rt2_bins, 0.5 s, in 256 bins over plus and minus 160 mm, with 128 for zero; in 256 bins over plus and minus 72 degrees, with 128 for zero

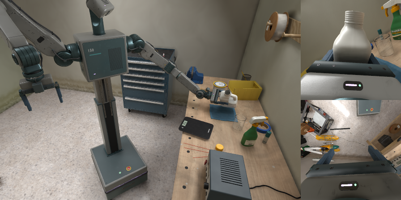R 451 -377 1338, 0 0 -100, 0 100 0, 110. L 523 788 1022, 86 50 13, 47 -67 -57, 85. Camera 1218 -299 1768, -72 41 -55, 50 87 0

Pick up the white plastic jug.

0 128 128 128 128 128 128 0 188 154 125 146 141 142 67
